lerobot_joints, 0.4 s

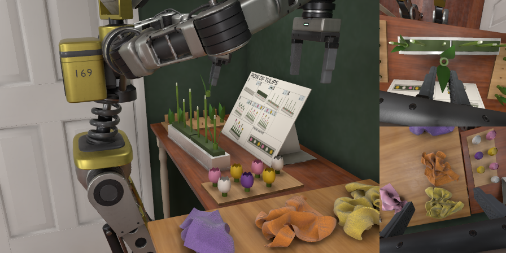R joints 120 65 -100 87 -77 112 -157, 418 -400 393, -8 0 -100, 0 100 0, 110. L joints 102 40 -97 103 -70 96 -123, 390 155 281, -23 2 -97, 11 99 0, 23. Torso joints 448. Base. Camera -81 -1122 546, 27 91 -31, 96 -29 -4
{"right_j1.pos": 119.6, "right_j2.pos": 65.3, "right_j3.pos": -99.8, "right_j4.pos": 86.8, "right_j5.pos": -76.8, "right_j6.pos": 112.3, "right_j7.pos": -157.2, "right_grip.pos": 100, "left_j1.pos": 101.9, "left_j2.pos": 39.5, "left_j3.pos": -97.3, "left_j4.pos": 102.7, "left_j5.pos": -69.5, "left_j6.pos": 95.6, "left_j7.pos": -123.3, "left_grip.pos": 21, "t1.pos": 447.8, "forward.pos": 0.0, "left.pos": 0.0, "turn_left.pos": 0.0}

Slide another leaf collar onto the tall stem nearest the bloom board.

{"right_j1.pos": 119.6, "right_j2.pos": 65.3, "right_j3.pos": -99.8, "right_j4.pos": 86.8, "right_j5.pos": -76.7, "right_j6.pos": 112.3, "right_j7.pos": -157.2, "right_grip.pos": 100, "left_j1.pos": 105.3, "left_j2.pos": 30.5, "left_j3.pos": -95.5, "left_j4.pos": 104.2, "left_j5.pos": -65.4, "left_j6.pos": 97.4, "left_j7.pos": -127.6, "left_grip.pos": 0, "t1.pos": 447.6, "forward.pos": -0.2, "left.pos": 0.0, "turn_left.pos": 0.0}
